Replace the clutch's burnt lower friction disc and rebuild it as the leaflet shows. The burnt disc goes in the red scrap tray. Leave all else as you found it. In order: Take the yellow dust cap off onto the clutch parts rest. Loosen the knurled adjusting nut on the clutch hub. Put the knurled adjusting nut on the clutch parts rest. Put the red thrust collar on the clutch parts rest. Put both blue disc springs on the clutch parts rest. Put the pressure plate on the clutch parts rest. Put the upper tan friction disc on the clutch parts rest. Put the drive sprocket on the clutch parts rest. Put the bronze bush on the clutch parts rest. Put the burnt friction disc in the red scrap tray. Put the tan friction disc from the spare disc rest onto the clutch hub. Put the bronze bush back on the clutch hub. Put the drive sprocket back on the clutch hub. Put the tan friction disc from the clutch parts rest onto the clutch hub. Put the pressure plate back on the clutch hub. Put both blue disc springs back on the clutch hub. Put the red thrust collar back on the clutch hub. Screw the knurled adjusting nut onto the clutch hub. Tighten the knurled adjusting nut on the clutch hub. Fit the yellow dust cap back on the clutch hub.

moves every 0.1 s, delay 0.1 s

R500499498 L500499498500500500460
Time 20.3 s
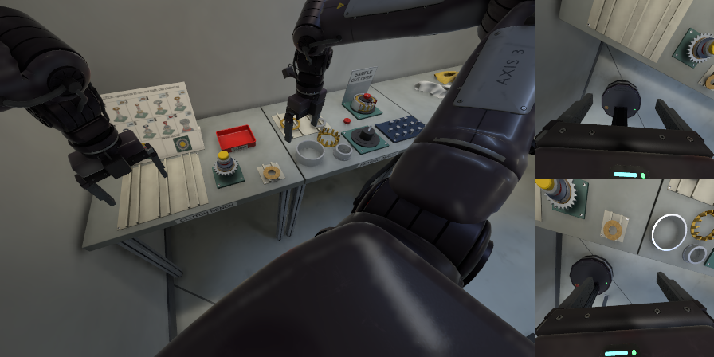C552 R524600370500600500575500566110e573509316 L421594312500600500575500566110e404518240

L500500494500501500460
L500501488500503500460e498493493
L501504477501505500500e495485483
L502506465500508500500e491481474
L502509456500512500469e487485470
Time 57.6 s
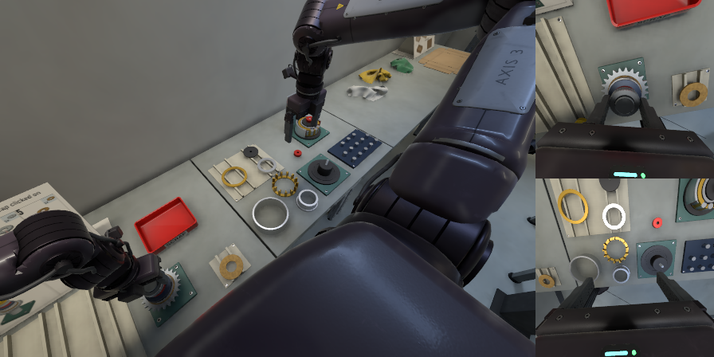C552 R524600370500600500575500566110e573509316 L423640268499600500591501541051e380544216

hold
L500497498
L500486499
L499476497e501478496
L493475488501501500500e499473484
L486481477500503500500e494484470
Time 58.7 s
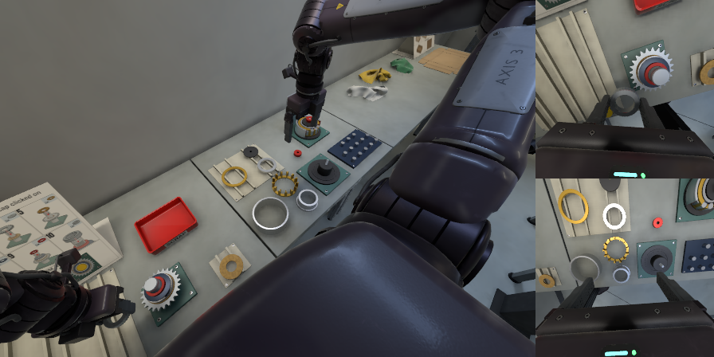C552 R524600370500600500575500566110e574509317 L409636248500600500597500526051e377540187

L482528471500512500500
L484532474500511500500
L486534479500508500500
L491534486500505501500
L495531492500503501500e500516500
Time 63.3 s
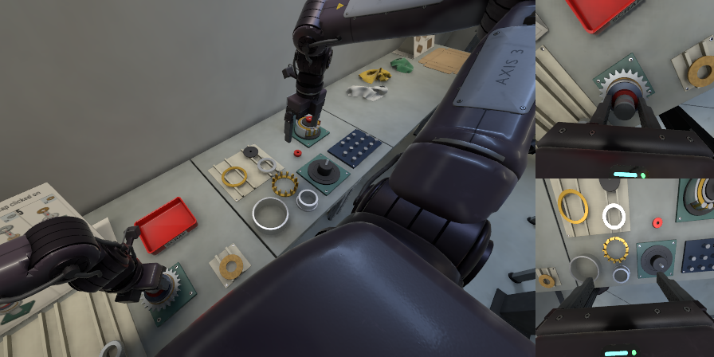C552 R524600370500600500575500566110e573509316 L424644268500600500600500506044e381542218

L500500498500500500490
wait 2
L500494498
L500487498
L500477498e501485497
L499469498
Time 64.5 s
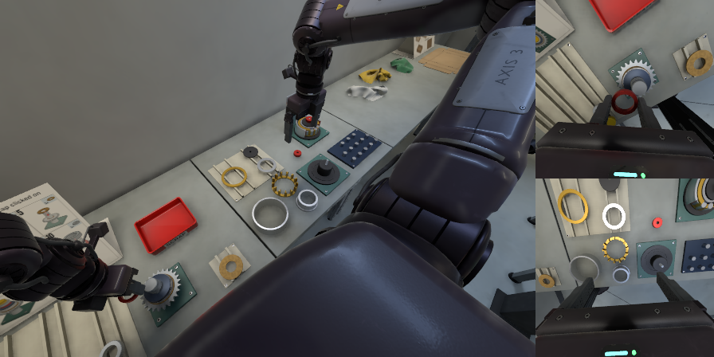C552 R524600370500600500575500566110e573509316 L412630261500600500600500506044e378536201

L463519474e497509467
L466525476e498512472
L469530478
L474536481
L479539485e499523491
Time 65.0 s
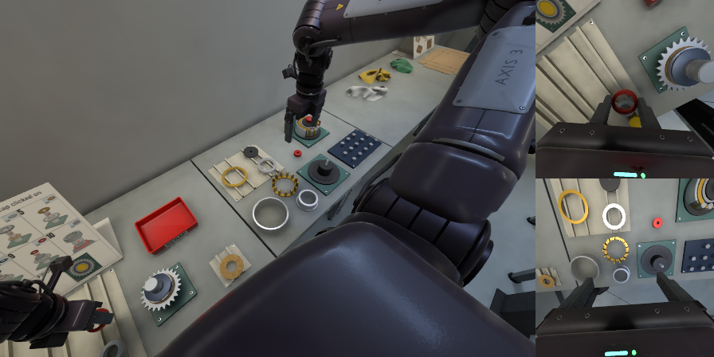C552 R524600370500600500575500566110e573509317 L393648248500600500600500506044e377543186

L486538490e499522498
L493533494
L498524497
L500516499500500500518
L501508499
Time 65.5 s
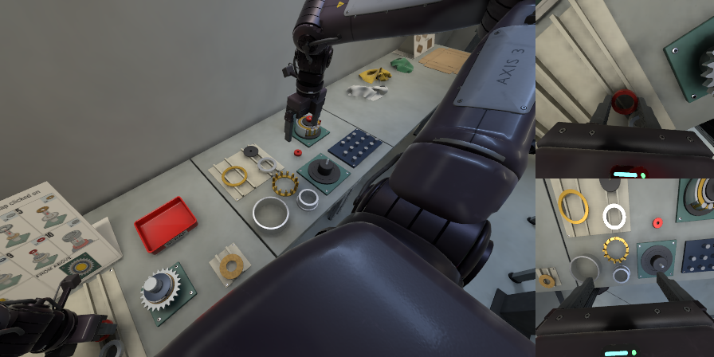C552 R524599370500600500575500566110e573508316 L390662246500600500600500506044e376550186

L501503499
Le500504499
hold
hold
hold
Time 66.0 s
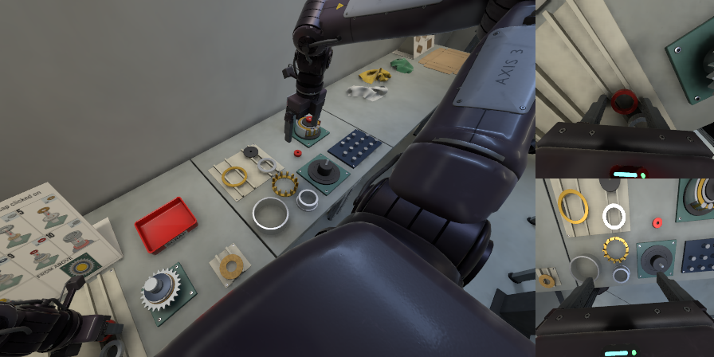C552 R524600370500600500576500566110e573509317 L390663246500600500600500506062e376552186

hold
hold
L500493499
L501485499500499500520
L503474501
L507465503
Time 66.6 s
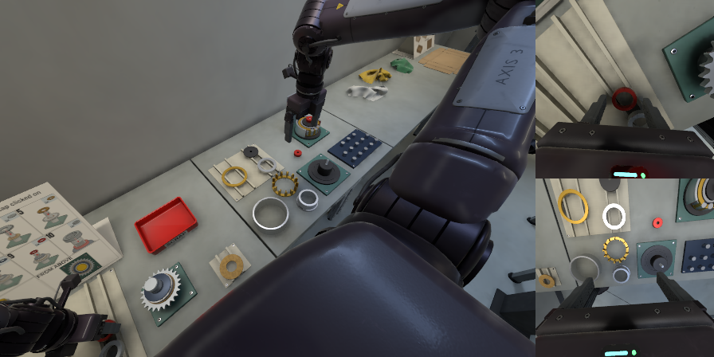C552 R524600370500600500575500566110e574509317 L391656247500600500600500507062e377550184

L514460508
L520461512e499484510
L525465516500501500500e499484519
L529469519e500486527
L533474521500500500500e502481534
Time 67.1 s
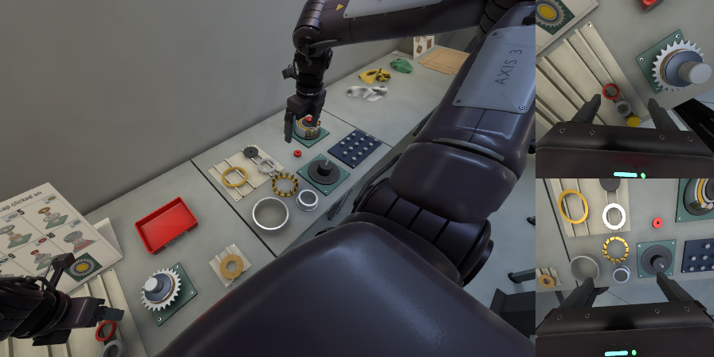C552 R524600370500600500576500566110e573509317 L402637255500600500600500506082e377542190

L535479522e505478540
L537485523e508476543
L536493523e511483545
L529505518
L520517512
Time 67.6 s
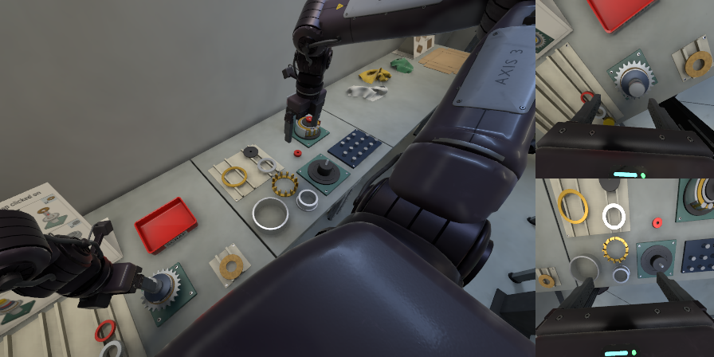C552 R524600370500600500575500566110e573509316 L421631267499600500600501507082e380533212

L510528506
L502534500
L500529498
L500520498500500500460
L500510499501500500460
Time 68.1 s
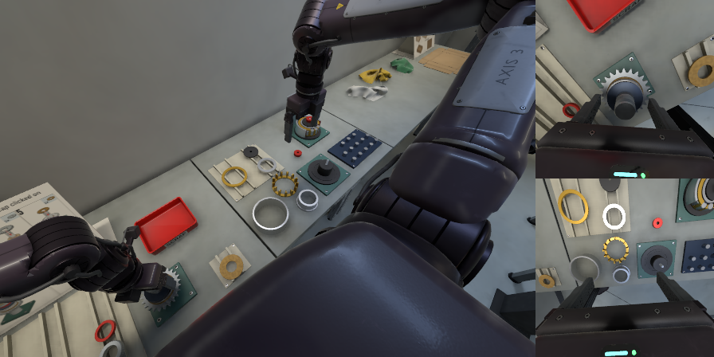C552 R524600370500600500575500566110e574509316 L424646269500600500600500507082e382542219

L500504499501500500460
L500501499
L500500498500500500460
L500500498500500500490
L500500498500500500490
L500500498500500500490
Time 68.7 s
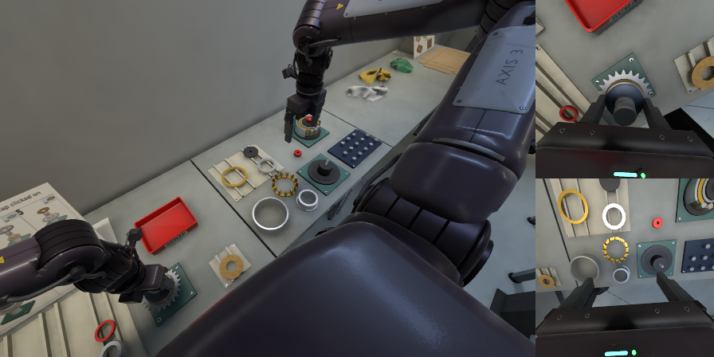C552 R524600370500600500575500566110e573509316 L423647268500600500600500507064e381543219

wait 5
L500492499
L500482499
L500469499
L498462498
L489468496
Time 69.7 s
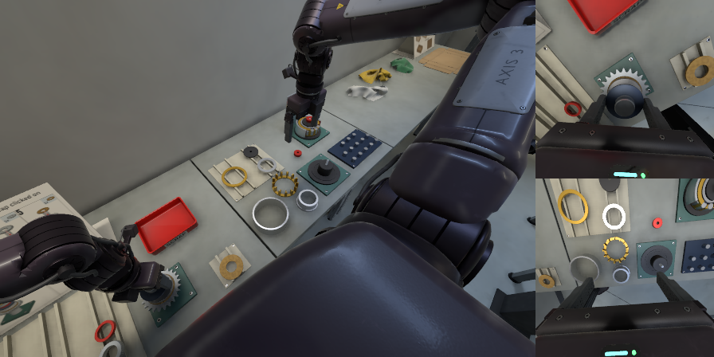C552 R524600370500600500575500566110e573509316 L423635268500600501600500507064e381537215

L476480493
L463494490
L454505489
L452513488e496505477
L454519488
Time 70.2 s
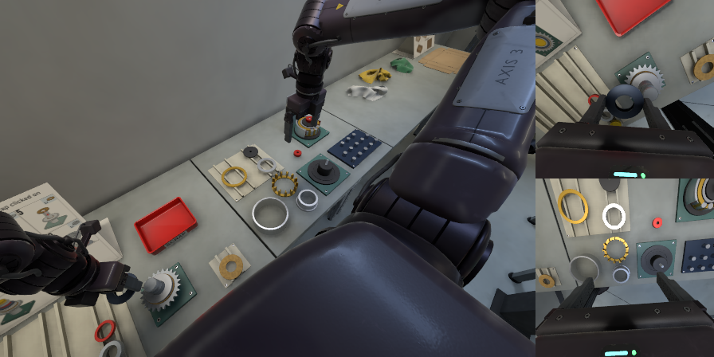C552 R524600370500600500575500566110e573509316 L406633265501600500600499507064e378536200

L457523489
L460527489
L465531491
L471535493e499512504
L480536494
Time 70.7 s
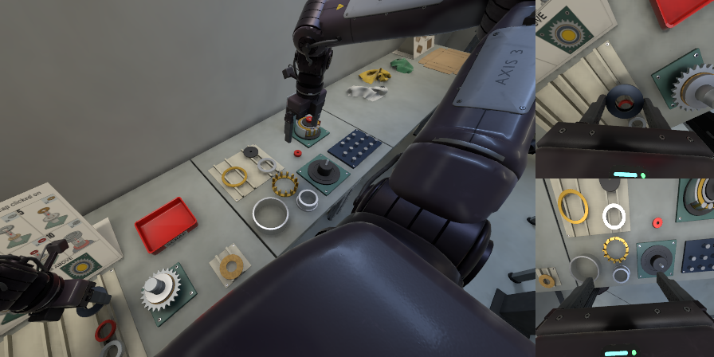C552 R524600370500600500575500566110e574509317 L384648260501600500600499507064e377543196

L489532497
L496524498e499518505
L500516499500500501518e500518504
L501509498e500511503
L501503499e500504503
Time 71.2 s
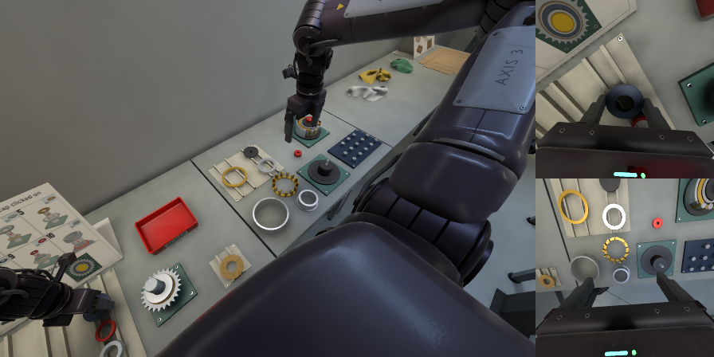C552 R524600370500600500575500566110e574509316 L379663259500600500600500507064e376551198

L500500499e500501503
Le500501503
hold
hold
hold
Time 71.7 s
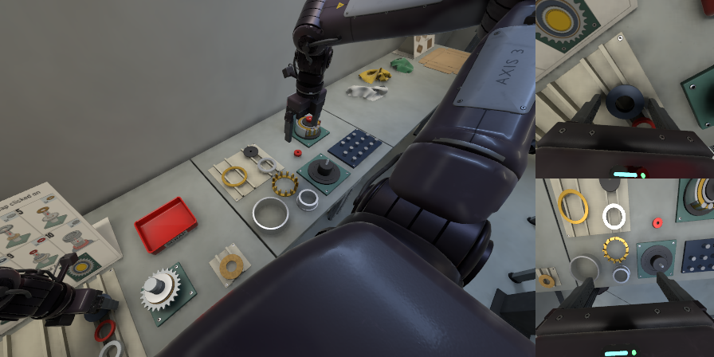C552 R524600370500600500575500566110e574509316 L379662259500600500600500507082e376551198

hold
L500493499
L501485499500500500504
L505473500
L510464501
L519460503e500482496
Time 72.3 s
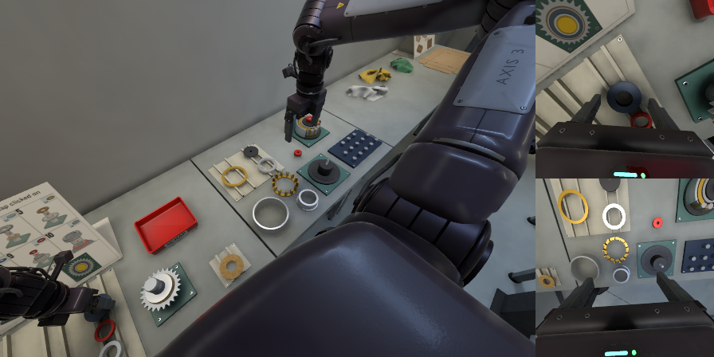C552 R524600370500600500575500566110e574509316 L381651260500600500600500507085e376547194

L528462504e501481502
L534466507
L539471507
L542475509500500499500
L545480509e505482525
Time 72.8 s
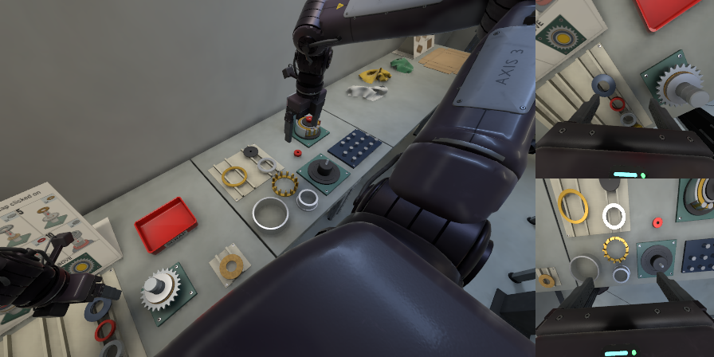C552 R524600370500600500575500566110e573509316 L400634264500600500600500507086e377539198

L547486508e507481530
L547492508500500500500e508491533
L540504507e506502530
L528516505
L514531502
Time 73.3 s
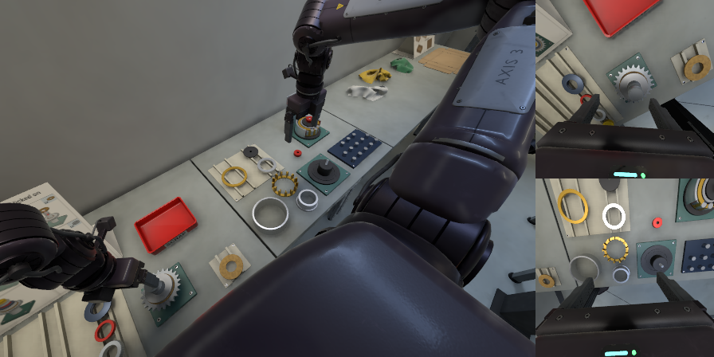C552 R524600370500600500575500566110e573509316 L421632268500600500600500507086e380536214

L503539500
L500534498
L500524498501500500460
L500513499501500500460
L500504499500500500460
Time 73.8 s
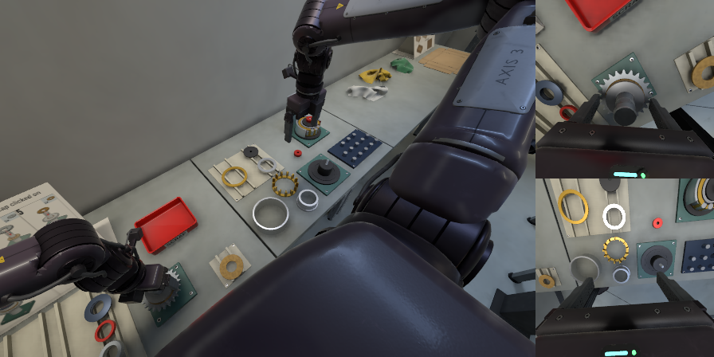C552 R524600370500600500575500566110e574509316 L424649269500600500600500507086e381545219

hold
L500500498500500500460
L500500498500500500460
L500500498500500500490
L500500498500500500490
L500500498500500500490
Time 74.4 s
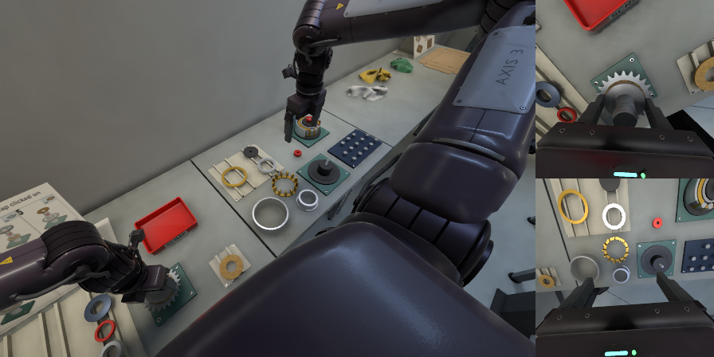C552 R524600370500600500575500566110e573509316 L423649268500600500600500507069e381545219

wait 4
L500490498
L500478498
L500464499
L499456497
L493464487e499473482
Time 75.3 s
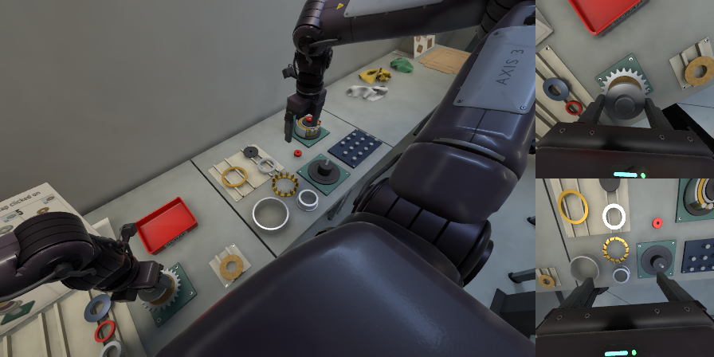C552 R524600370500600500575500566110e573509316 L423635268500600500600500507069e381539215

L484478476e496477470
L477491467e492491457
L472500460e492501449
L470506457
L471508458
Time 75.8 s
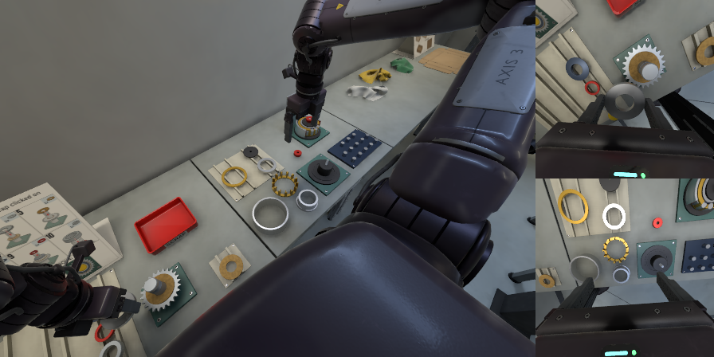C552 R524600370500600500575500566110e574509317 L409632248500600500600500507069e378535191

L473510460
L474513461
L474515462
L475517462
L476519464
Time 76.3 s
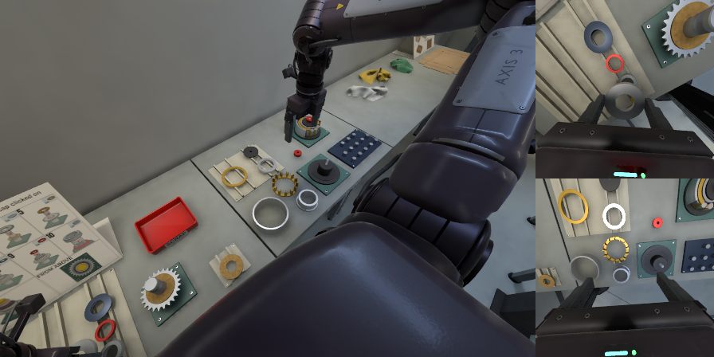C552 R524600370500600500575500566110e573509317 L394641228500600500600500507069e383545162

L476522466
L478526468
L481529472
L487530479
L492528487
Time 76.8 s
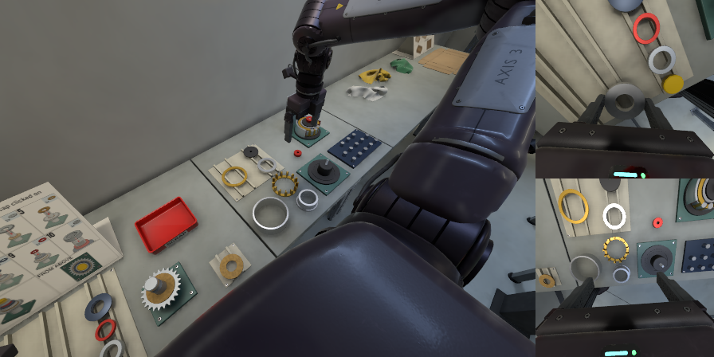C552 R524600370500600500575500566110e573509317 L384657214500600500600500507069e390552149

L496522494
L499515498501500500517e497503506
Re498501501 L501508500e498504503
L502503500e499502502
Le499500503
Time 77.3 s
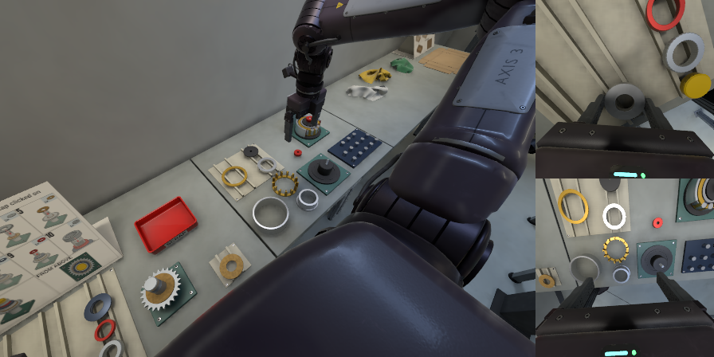C552 R524600370500600500575500566110e573509317 L383662213500600500600500507070e389553150

hold
hold
hold
hold
hold
L501493499
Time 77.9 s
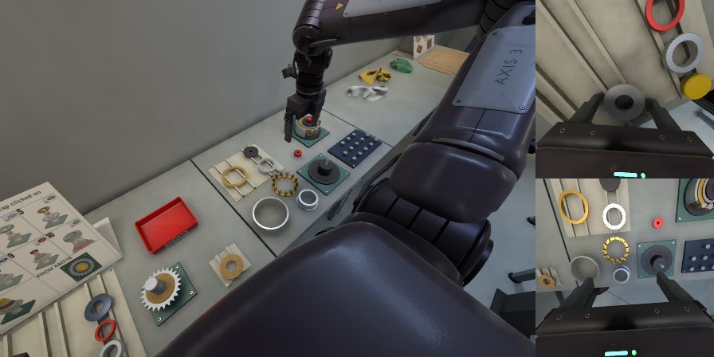C552 R524600370500600500575500566110e573509317 L383663213500600500600500507086e389553150

L501485500500500500504
L504475505
L509467511
L515466519
L519469526
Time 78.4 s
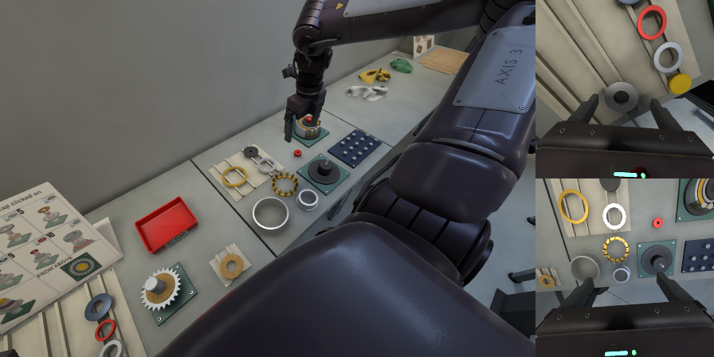C552 R524600370500600500575500566110e573509317 L386651217500600501600500507090e390552150

L522473531
L524477533
L525480533
L526482534
L527484535e485485552
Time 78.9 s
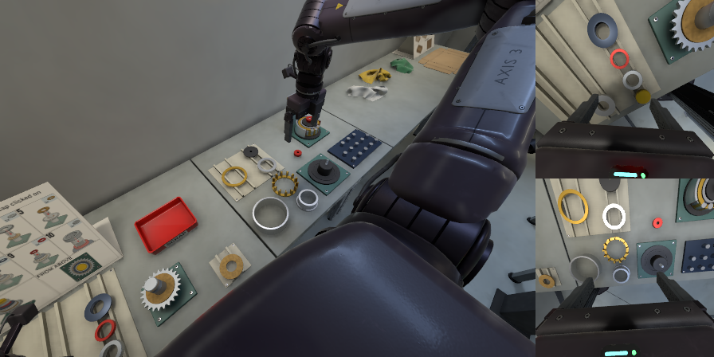C552 R524600370500600500575500566110e573509317 L399637234500600500600500507090e380548168

L527486536e489477556
L527488537500500500500e494476558
L528490538e499477558
L529493539e505480559
L529498538e508489556
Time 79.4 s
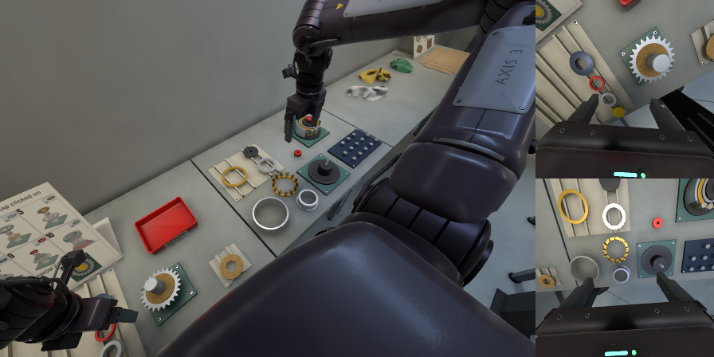C552 R524600370500600500575500566110e573509316 L415631257500600500600500507090e378535200

L524505532
L518515523
L509530512
L502541502
L499537498
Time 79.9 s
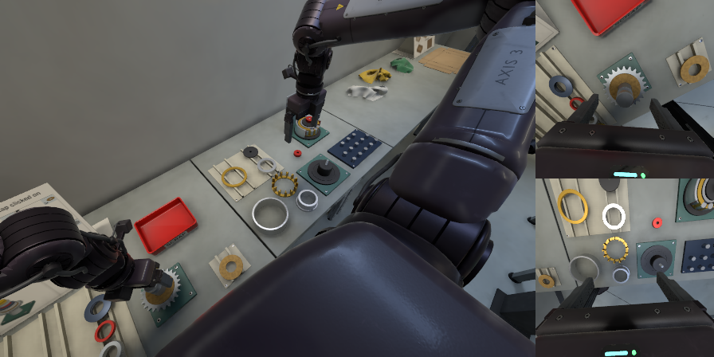C552 R524601370500600500575500566110e573509316 L423641269500600500600500507090e381542218

L499527498501500500460
L500515498501500500460
L500506498500500500460
hold
hold
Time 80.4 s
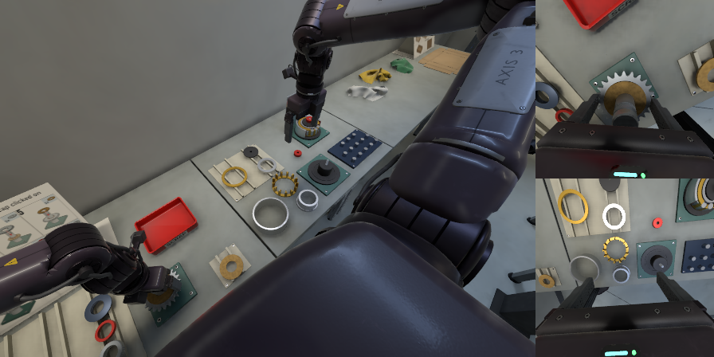C552 R524600370500600500575500566110e573509316 L423651268500600500600500507082e381547219

L500499499500500500460
L500499499500500500490
L500499499501500500490
L500499499501500500490
hold
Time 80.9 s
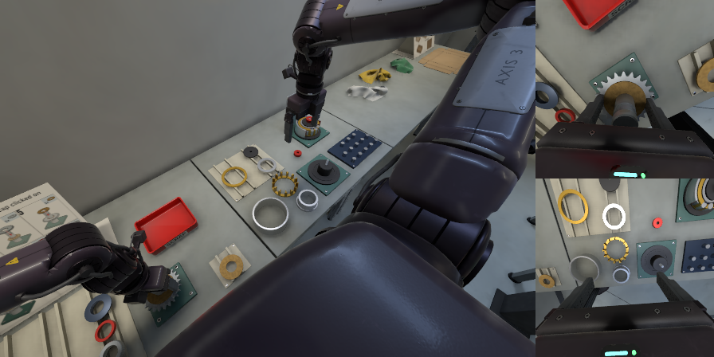C552 R524600370500600500575500566110e573509316 L423651269500600500600500507072e381547219

hold
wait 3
L500488498
L500475498
L500462498
L498456497
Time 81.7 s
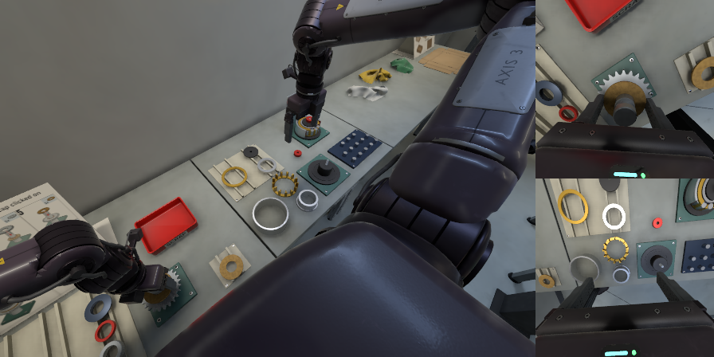C552 R524600370500600500575500566110e573509316 L424641268500600501600500507072e381542216

L489464490e500472483
L478478482e499475475
L468491475e495489463
L461501470
L460507468
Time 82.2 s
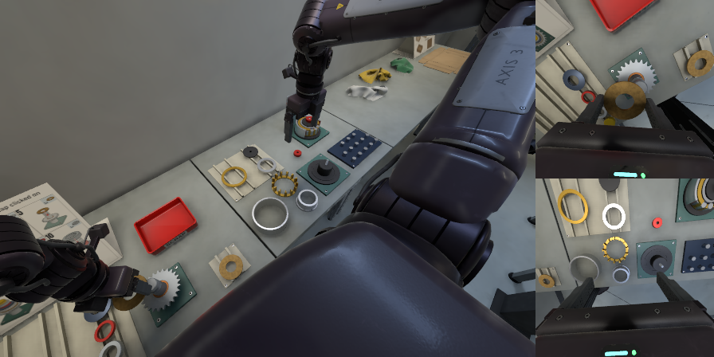C552 R524600370500600500575500566110e573509316 L410631259500600501600500507072e378533198

L461509469
L462511470
L464513471
L465516472
L466518473
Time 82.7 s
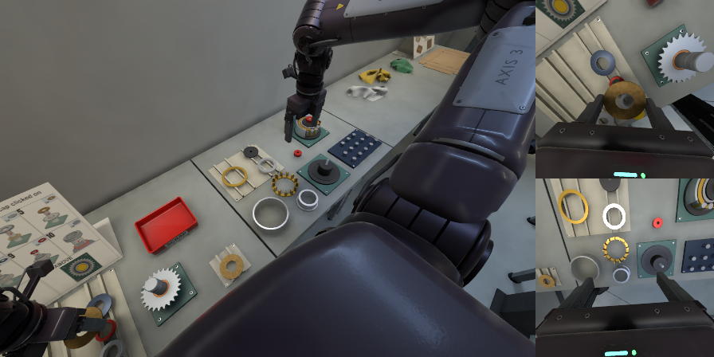C552 R524600370500600500575500566110e573509317 L391637245500600501600500507072e379540175

L467520474
L469522476e504515483
L471526477e504516486
L474529479e502514491
L482529485e500514498
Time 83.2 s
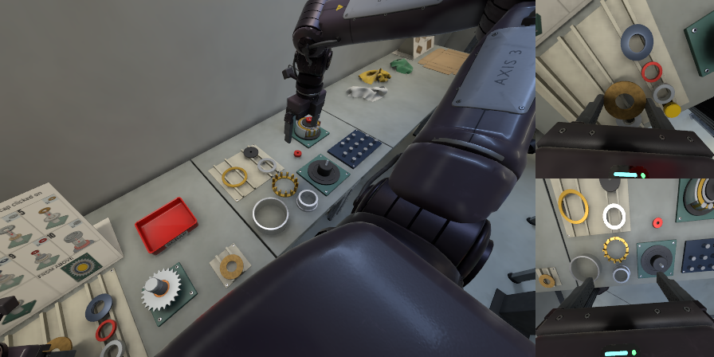C552 R524600370500600500575500566110e573509317 L372652231501600500600499507072e381548165

Re497500502 L490528491500500501500e498510506
L496523496
L499514499500500500518
L501508500
L501503500
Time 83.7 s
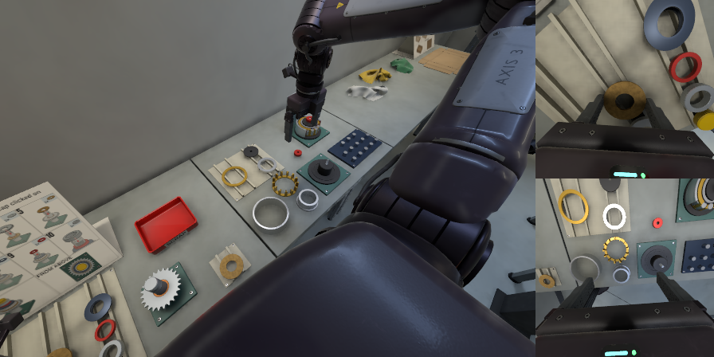C552 R524600370500600500575500566110e574509317 L369662228500600500600500507072e380552168

hold
hold
hold
hold
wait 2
L501493499
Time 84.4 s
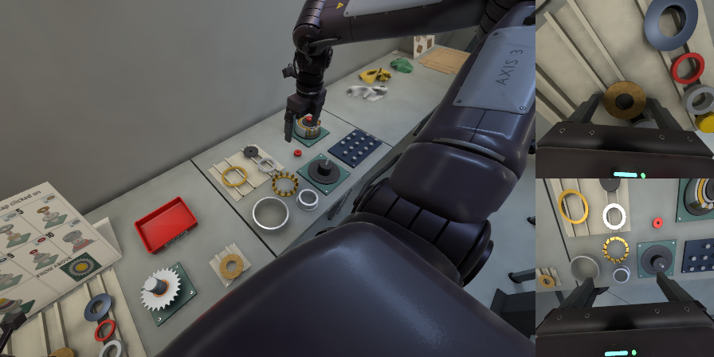C552 R524600370500600500575500566110e574509317 L369663229500600500600500507090e380552168

L502485500500500500520
L506475503
L512467508
L520465514
L528467520500500500500
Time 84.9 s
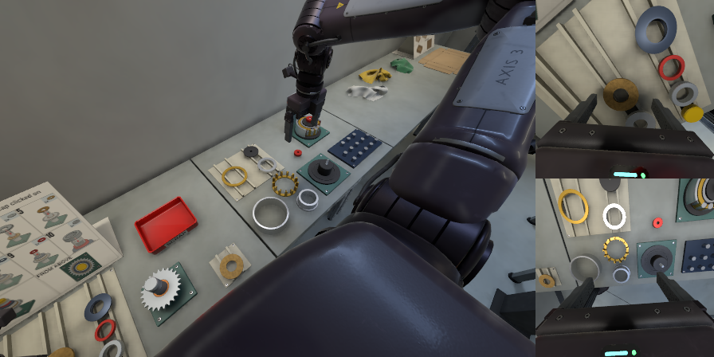C552 R524600370500600500575500566110e574509317 L373651231500600500600500507109e381549166

L533472523
L534476525e492488524
L535480526
L536482526
L538485526e494488538
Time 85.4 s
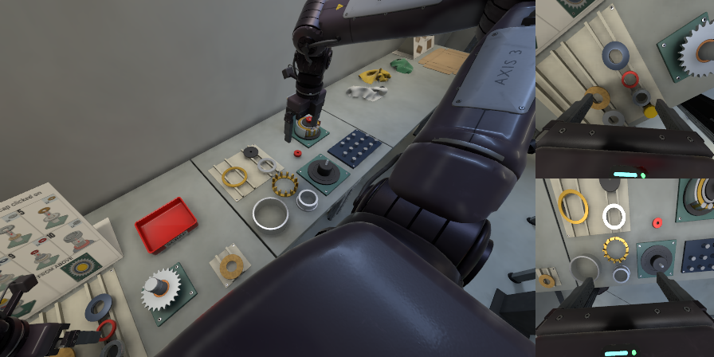C552 R524601370500600500576500566110e573509317 L393637246500600500600500507110e378545178

L538486527e497480543
L538488527e501477547
L538490527e504482548
L538494527e505491546
L535499525e507498544
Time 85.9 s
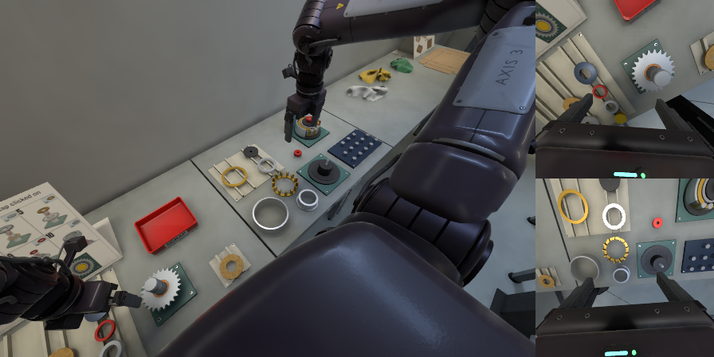C552 R524600370500600500575500566110e573509317 L412631260500600500600500507110e378535203

L528507519e508503538
L519514513
L509525506
L502534500
L500535498
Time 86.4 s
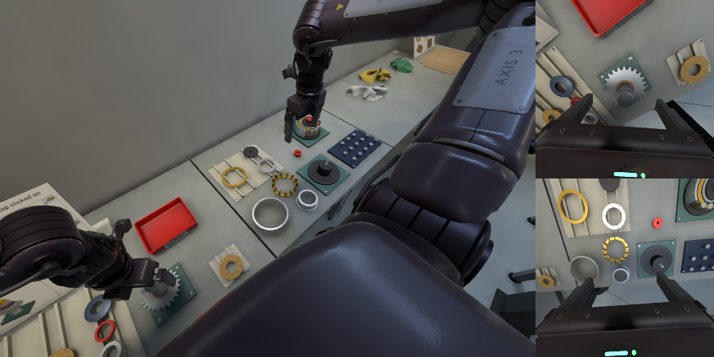C552 R524600370500600500575500566110e573509316 L423639268500600499600500507110e381541217

L500531498
L500523499
L500515499501500500460
L500508499501500500460
L500503498500500500460
